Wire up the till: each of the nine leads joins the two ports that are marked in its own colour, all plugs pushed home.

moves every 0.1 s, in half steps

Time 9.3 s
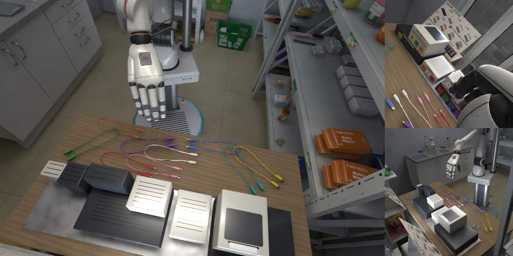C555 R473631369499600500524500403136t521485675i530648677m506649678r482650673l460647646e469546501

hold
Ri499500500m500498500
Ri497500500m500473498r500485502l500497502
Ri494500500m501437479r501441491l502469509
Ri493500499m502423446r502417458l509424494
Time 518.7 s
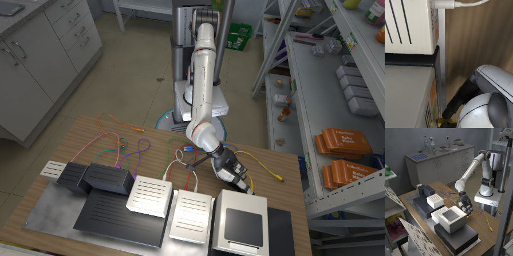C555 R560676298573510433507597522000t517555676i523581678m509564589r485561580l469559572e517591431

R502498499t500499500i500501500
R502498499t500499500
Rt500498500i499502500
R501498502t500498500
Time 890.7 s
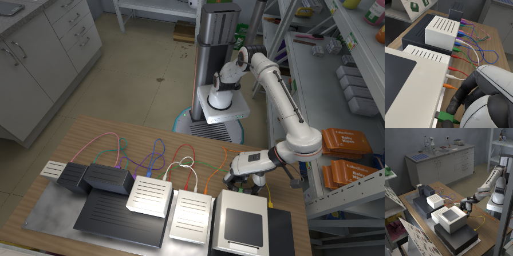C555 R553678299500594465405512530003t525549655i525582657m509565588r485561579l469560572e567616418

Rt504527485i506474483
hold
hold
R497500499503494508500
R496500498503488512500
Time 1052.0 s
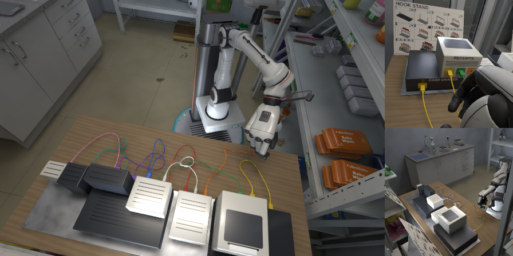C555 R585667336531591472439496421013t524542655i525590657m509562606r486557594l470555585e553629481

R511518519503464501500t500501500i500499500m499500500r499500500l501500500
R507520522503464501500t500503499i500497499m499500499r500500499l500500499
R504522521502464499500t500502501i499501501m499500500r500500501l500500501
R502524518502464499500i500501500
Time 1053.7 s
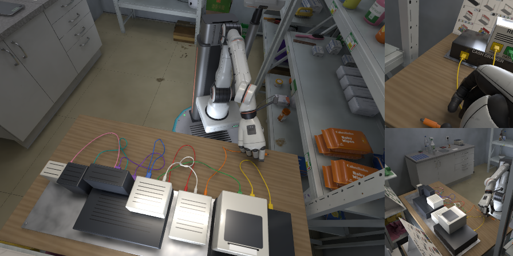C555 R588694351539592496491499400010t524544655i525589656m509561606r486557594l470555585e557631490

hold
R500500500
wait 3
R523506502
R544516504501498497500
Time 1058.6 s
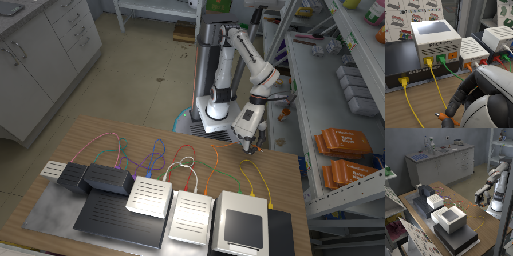C555 R575670341540588473426513434000t525553655i527577657m509564589r486561580l469559572e555630485

R464478476504536495500
R463482474505536497500
R464488471507536496500
R463490470506538494500
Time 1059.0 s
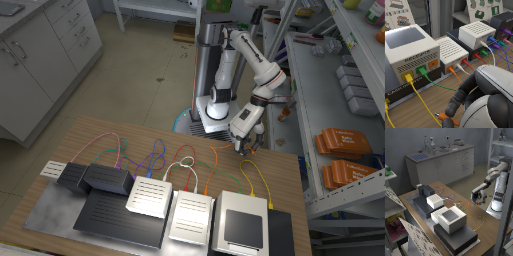C555 R565666335535587465410519460000t525553655i527577657m509564589r486561580l469559572e556629476

R463494470504538495500
R463496470504536495500
R464500468506534494500
R465502466507536496500
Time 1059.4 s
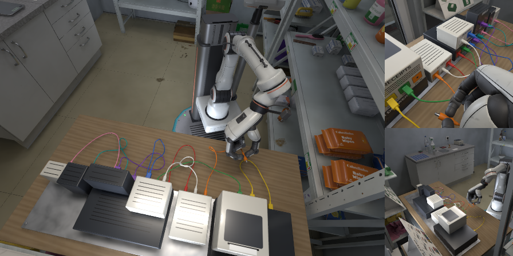C555 R557665328528587459404525487000t525553655i527577657m509564589r486561580l469559572e558628465

R467504465505536497500
R467504465504536495500
R467508465504536495500
R468514463504536495500
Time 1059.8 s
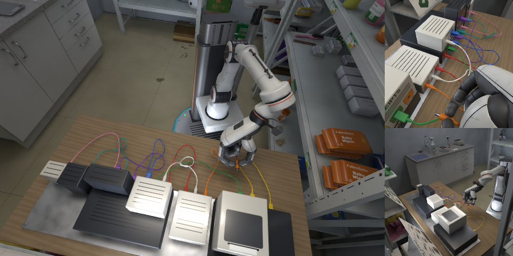C555 R550666321520587455405528511000t525553655i527577657m509564589r486561580l469559572e560630450

R472522461504526495500
R472532458
R478534464500502500500
R487526473
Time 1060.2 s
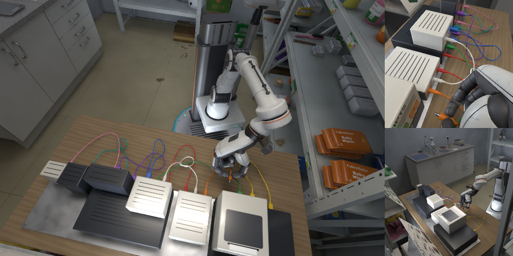C555 R544674311517588455407530523000t525553655i527577657m509564589r486561580l469559572e560633438

R492516484498500501500
hold
Rt503518490i503483490r499501499l500500499
Rt502514493i502487493m500501498r499502498l500501498
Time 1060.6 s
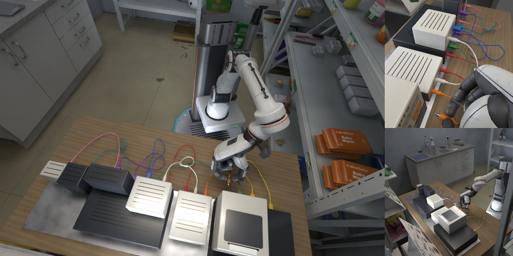C555 R543675310517588455407529523000t525553655i527577657m509564589r486561579l469559572e559634437

Rt502510495i502491495
Ri502491495m500500499r500500499l501500500
Rm500499501r500499500
hold
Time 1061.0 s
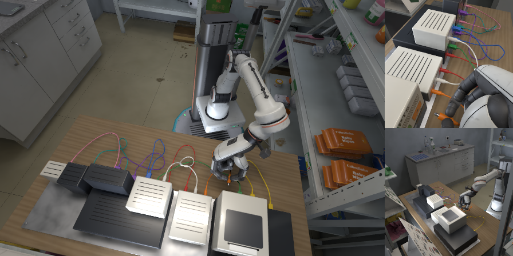C555 R543675310517588455407529523000t525552655i527577657m509564588r485561578l468560571e559634437

R499498503
hold
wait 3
R498500494502498499500
R497502488504496499500
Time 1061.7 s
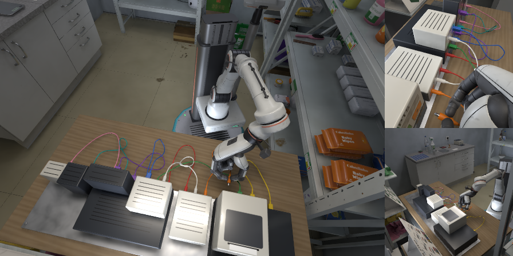C555 R543675310517588455407529523000t525552655i527577657m509564588r485561578l468560571e559634436

R494506480509494499500
R494506477512492499500
R494506473512492499500t501512494i501490494m500500501r500500501l501500501
R495502474509492499500t501511495i501491495
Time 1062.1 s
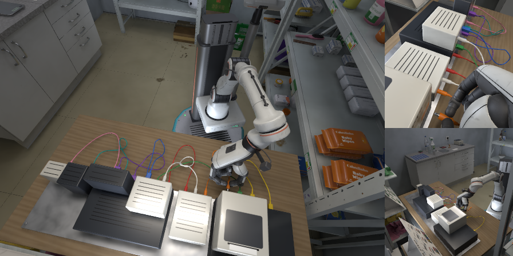C555 R542677305519591464406528520000t525552655i526577657m509564588r485561579l469560571e559638426

R495502482506494498500t502512494i502490494
R497500488504496499500t502511495i502490495
R498498494i502491495
hold
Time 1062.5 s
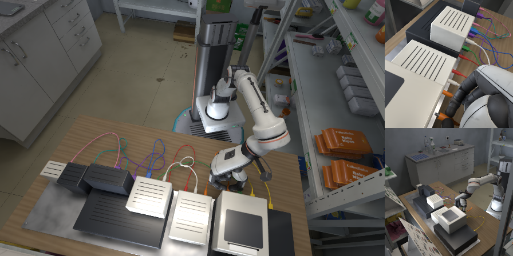C555 R542678301521592468406528518000t525552655i526577657m509564589r486561580l469560572e559642419

hold
hold
R499500503496500501500
R498500501494500502500
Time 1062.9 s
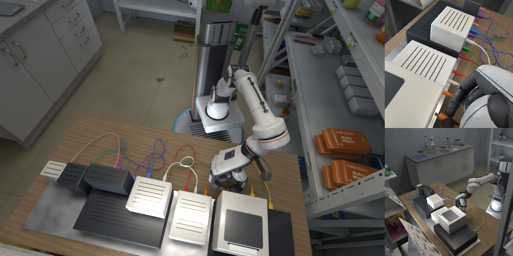C555 R541678301521592467406528518000t525553655i527577657m509564589r486561580l469560572e559641421

Rt501512494i501490494
R499498498t501511494r500500499
R498500497i502491495
hold
